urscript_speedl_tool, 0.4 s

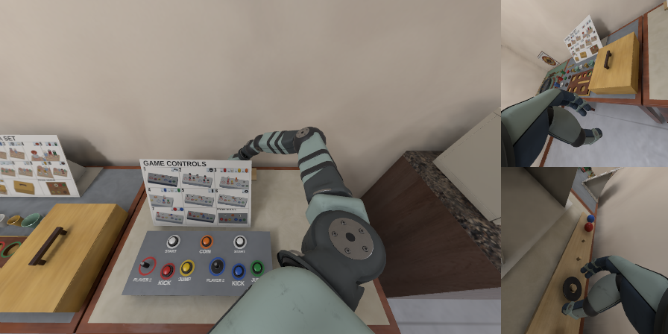R -82 677 564, 0 100 0, -95 0 32, 59, tips 12 4 105, 20 75 105, 5 75 106, -8 34 55. L -536 405 -174, 0 100 0, 79 0 -62, 34, tips 13 -16 105, 20 -62 105, 5 -62 106, -8 -34 55. Base. Head -42 49. Camera 1519, 0 76 65, 100 0 0

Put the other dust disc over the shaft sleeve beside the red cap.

speedl(in_tool([0.000, -0.004, 0.022, 0.00, 0.00, 0.00]), a=5) # right
rq_move(79) # right
set_thumb([0.000, 0.002, 0.000]) # right
set_index([0.000, -0.003, 0.000]) # right
set_middle([0.000, -0.003, 0.000]) # right
set_ring([0.000, 0.000, 0.000]) # right
speedl(in_tool([0.000, 0.000, 0.000, 0.00, 0.00, 0.00]), a=5) # left
rq_move(149) # left
set_thumb([0.000, 0.000, 0.000]) # left
set_index([0.000, 0.000, 0.000]) # left
set_middle([0.000, 0.000, 0.000]) # left
set_ring([0.000, 0.000, 0.000]) # left
set_base([0.000, 0.000, 0.000])
set_head([0.00, 0.00])
